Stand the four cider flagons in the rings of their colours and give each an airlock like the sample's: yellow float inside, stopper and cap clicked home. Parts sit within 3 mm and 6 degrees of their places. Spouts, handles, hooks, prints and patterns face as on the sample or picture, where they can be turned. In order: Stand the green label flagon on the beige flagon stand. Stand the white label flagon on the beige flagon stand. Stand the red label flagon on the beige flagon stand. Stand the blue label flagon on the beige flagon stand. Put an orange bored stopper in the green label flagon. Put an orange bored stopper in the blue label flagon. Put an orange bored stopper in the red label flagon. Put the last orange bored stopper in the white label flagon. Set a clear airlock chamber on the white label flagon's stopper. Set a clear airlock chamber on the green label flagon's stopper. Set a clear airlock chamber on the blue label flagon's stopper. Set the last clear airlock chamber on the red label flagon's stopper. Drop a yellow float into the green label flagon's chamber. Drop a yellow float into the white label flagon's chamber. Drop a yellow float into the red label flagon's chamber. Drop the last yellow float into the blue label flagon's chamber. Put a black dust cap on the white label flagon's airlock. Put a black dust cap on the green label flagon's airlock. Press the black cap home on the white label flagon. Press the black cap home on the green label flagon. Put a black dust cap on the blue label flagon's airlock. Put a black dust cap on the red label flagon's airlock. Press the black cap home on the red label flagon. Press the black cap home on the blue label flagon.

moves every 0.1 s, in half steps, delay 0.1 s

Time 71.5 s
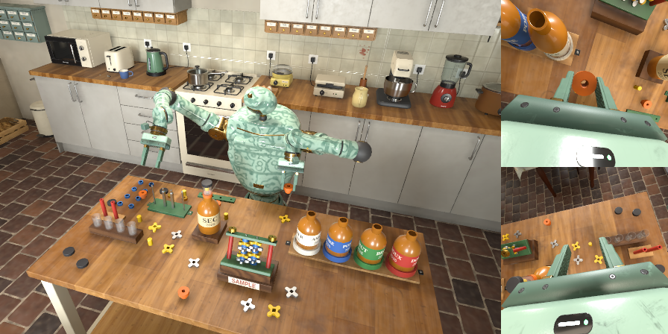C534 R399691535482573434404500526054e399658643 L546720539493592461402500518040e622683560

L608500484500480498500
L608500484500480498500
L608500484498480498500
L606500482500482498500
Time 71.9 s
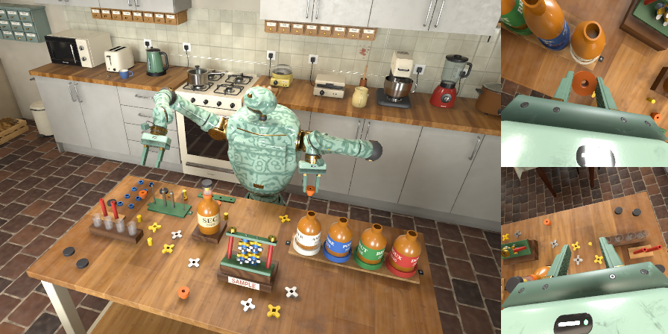C534 R399691535482573434404500526054e399658643 L570720536498592461400500504040e639690574

L607500474500482498500
L606502467500480498500
L601502459498480498500
L597500450498482498500
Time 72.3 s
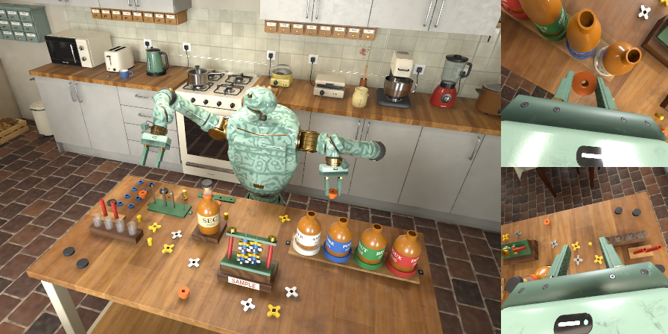C534 R399691535482573434404500526054e399658643 L593720530504592461400500490040e648698587

L592500441500482498500
L585500434500482498500
L576500427498484498500
L566502423498486498500
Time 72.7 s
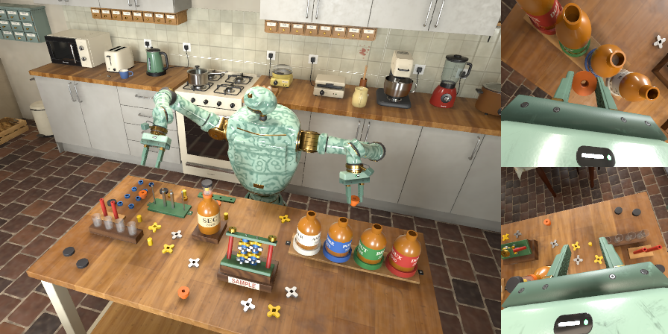C534 R399691535482573434404500526054e399658643 L611720520508592462402500479040e649700590

L553502433498488498500
L536500451498492498500
L521500471e492488489
L508500487
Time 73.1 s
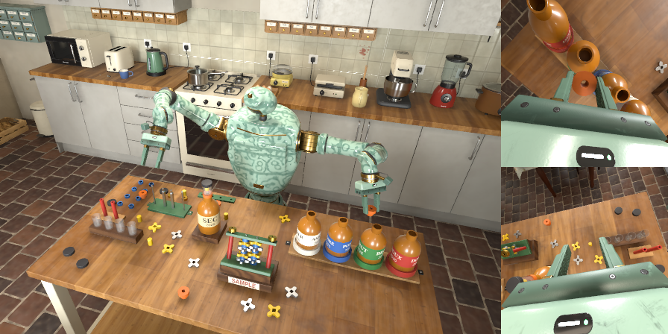C534 R399691535482573434404500526054e399658643 L624720505512592463405500470040e647698585

hold
L502500500500498500500
hold
hold
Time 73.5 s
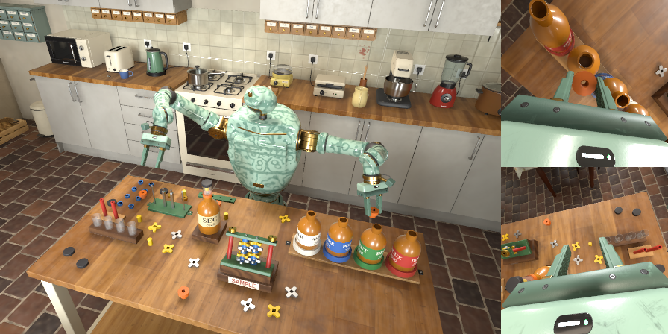C534 R399691535482573434404500527054e399657643 L625720502513592463405501469040e646697584

hold
L504500486
L510504471
L514506462
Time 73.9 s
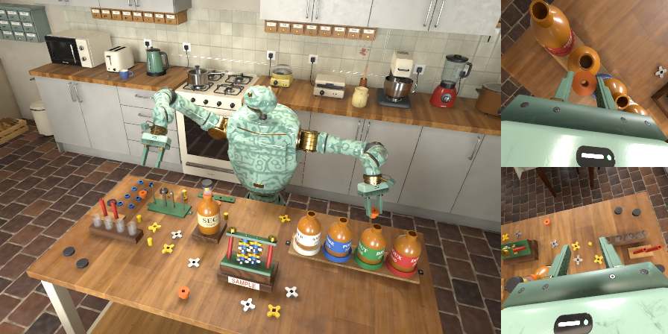C534 R399691535482573434404500527054e399657643 L626720501513592463405501468040e646697583

L516508460498500500500
L512516472
L506522487
L501522496
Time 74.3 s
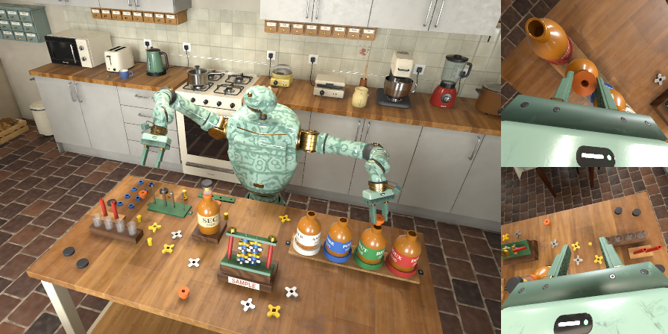C534 R399691535482573434404500527054e399657643 L629723493513592463405501468040e643696579

L500520500
hold
L500502502
L500500502
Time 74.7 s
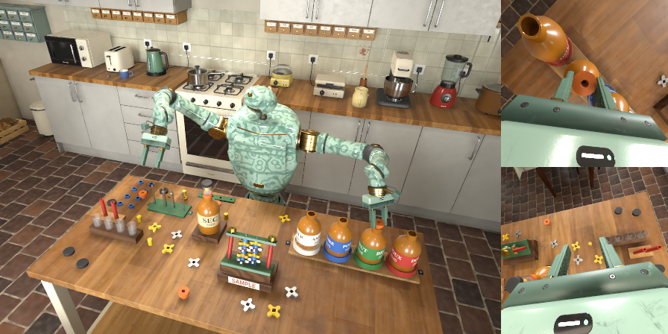C534 R399691535482573434404500527054e399657643 L629727492513592463405501468040e644697579

hold
L502502502
L502512500
L500522500
L500526498
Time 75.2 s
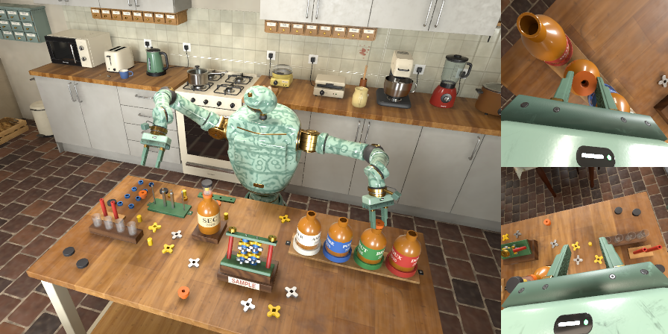C534 R399691535482573434404500527054e399657643 L629728493513592463405501468040e644698580

L502528498
L502530498
L502528498504500501500
hold
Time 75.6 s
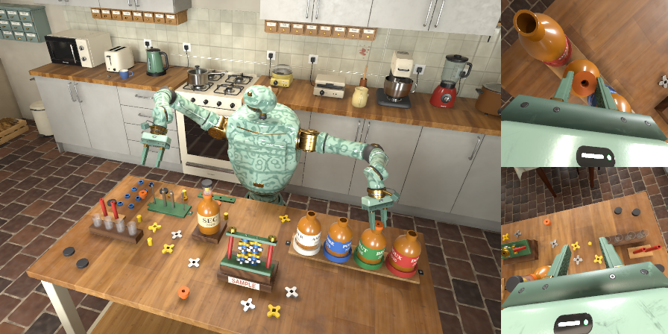C534 R399691536482573434404500526054e399657643 L629730493513591461405500468040e644698580

hold
L502522498
L502514500
L502506500
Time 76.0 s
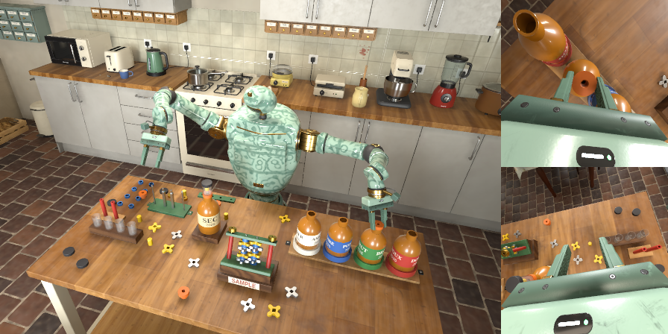C534 R399691535482573434404500527054e399657643 L629730493513591461405500468040e644698580

L500500500
L500496502
L500494502
hold
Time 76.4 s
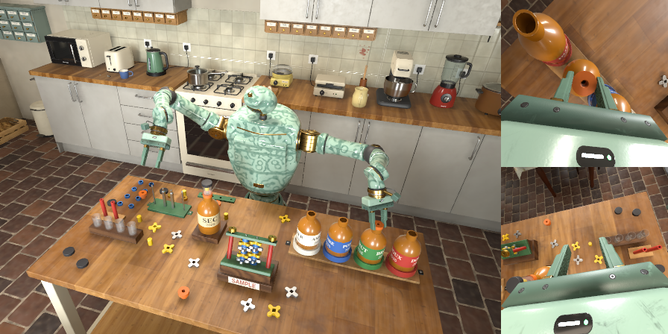C534 R399691535482573434404500527054e399657643 L629730492513592462405500468040e644698580

hold
hold
L500494502502500498518
hold
hold
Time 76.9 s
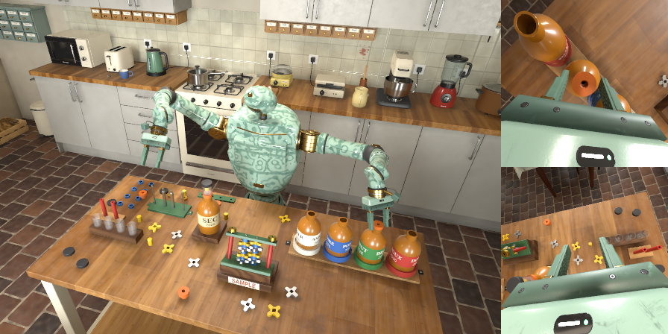C534 R399691535482573434404500527054e399657643 L629729492513592462405500468058e644698580

L500500502500500500500
R497500510502500500500 L500490502
R488500528504502499500 L502472502
R474500553509504497500 L500454500
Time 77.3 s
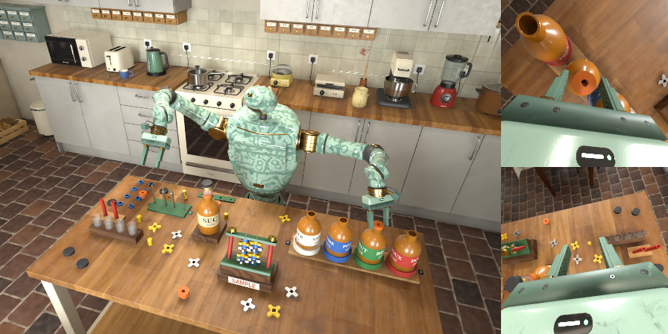C534 R399691536482573434404500527054e399657644 L629728493513592462405500468058e644698580

R462502577513504496500 L498442502
R454504590517504494500 L489446506500502500500
R451506598519506495500 L474460514500506500500
R453514598517506494500 L458476524500512500500
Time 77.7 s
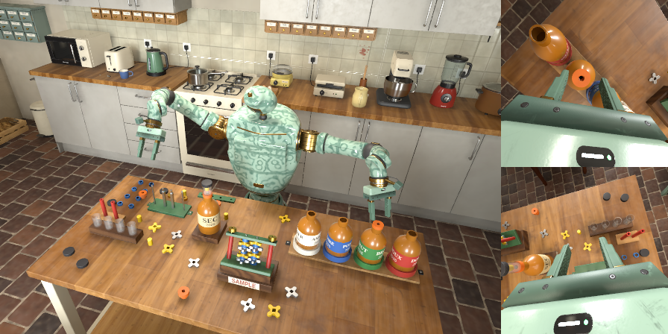C534 R390691553482580443405500530054e395662654 L627716494512592462405500470058e642694578

R453526598517506494500 L443488532500514500500
R451538594517506494500 L428496538500518500500
R456552588517506494500 L415500544502522500500
R462564577515504496500e471606528 L410502549502524500500
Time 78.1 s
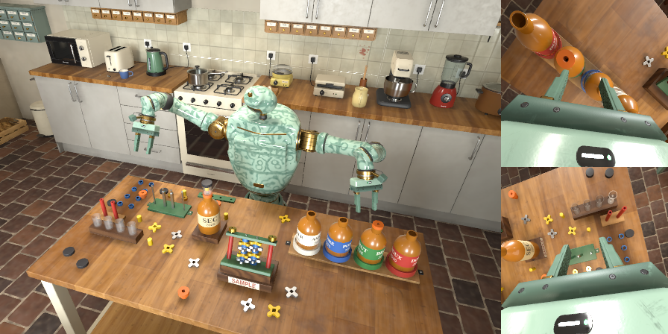C534 R379698574484587453406501534054e390674667 L613714501508592460402500482058e643694579

R471570560510502498500e468644497 L414500548502522500500
R477574547508502499500e477672466 L416500544502522502500
R480584537e496666457 L410500545500524502500
R480596535506502501500e516640486 L405500550500524502500e486486486
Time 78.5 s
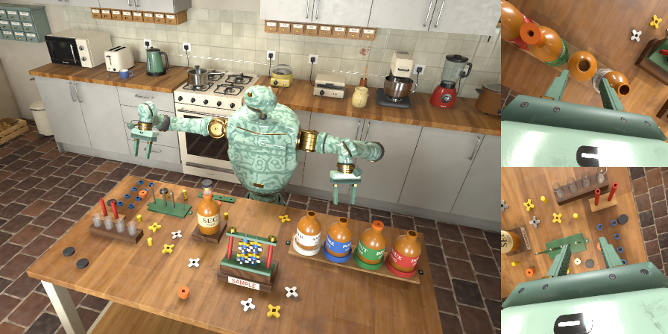C534 R374712586485590458406501535054e384705667 L596714510502592460400501497058e642693578

R483602534506502499500e526604514 L403498554502524500500
R485602532e533586523 L403498554502526500500
R486604528e539584524 L403502552502526502500
R486600526 L403502550502526502500
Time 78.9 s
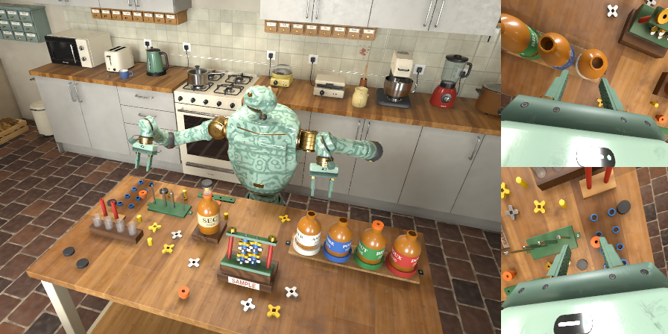C534 R370734594486591461407501536054e389732667 L575714521495592460401501515058e638690573

R486596524504500499500e547578511 L403500552502526502500
R489588523e545564511 L401498554502526502500
R491566519502502500500 L401498554500526502500
R494540513 L403500552500524502500
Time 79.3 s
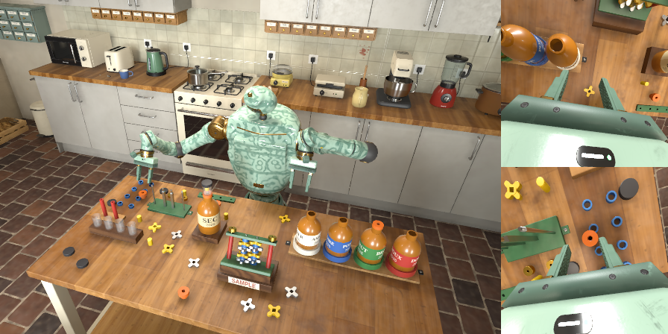C534 R366758600486592463407501536054e399750670 L551714534486592463407501536058e629686564

R497520506 L401500552502526502500
L401498554502526500500
L401498554502526500500
L401500554502526502500
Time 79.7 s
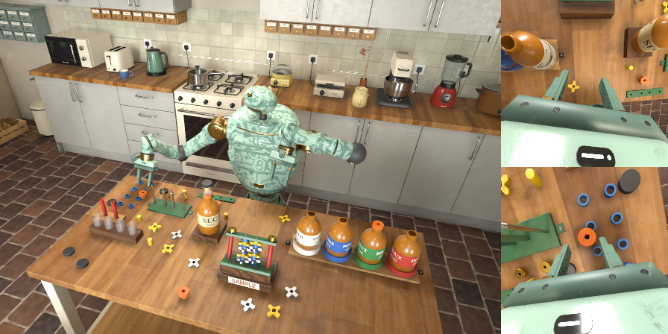C534 R366762601486592464407500537054e403754670 L532714543481592466414501551058e613682554

L401500554502526502500
L401500554500526502500
L403502554500526502500
L403508552502526502500
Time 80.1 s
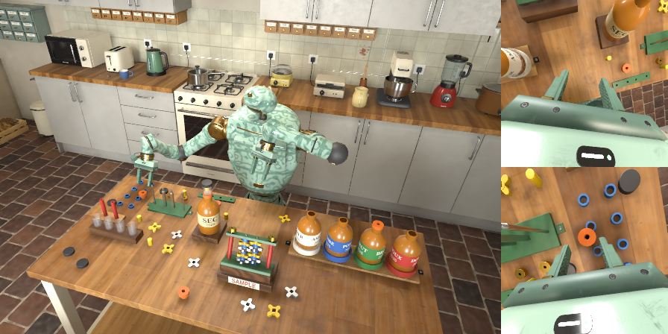C534 R366762601486592464407500537054e403754670 L510714555475592470426501567058e591678547

L405522552502526502500
L407534551502526502500
L416548548502526502500
L422562545500526502500
